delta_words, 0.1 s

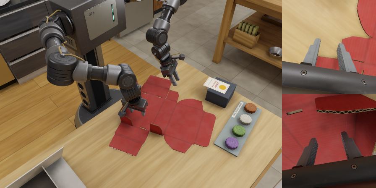R -45 896 730, 10 97 24, -92 0 40, 50. L 162 893 936, 41 89 -18, -39 0 -92, 36. Base. Camera 938, -2 73 69, 100 3 0

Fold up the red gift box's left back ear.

R down 2 away 1 L right 0 B500500500
